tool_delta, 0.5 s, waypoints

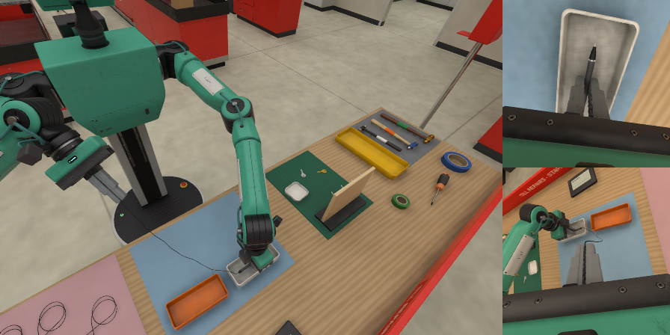R -263 441 314, 64 69 -34, -73 41 -54, 1. L 42 763 304, 0 100 1, 59 1 -80, 7. Camera 779, 4 73 68, 100 -5 0

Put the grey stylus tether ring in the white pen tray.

R500500500500500500502 L500500498500500500511
